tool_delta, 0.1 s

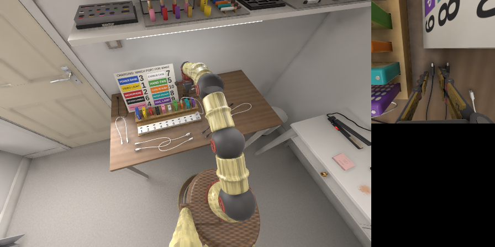R 11 807 744, 0 100 0, -32 0 95, 26. Base. Camera 828, 0 86 51, 100 0 0

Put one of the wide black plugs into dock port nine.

R500500501500500500474
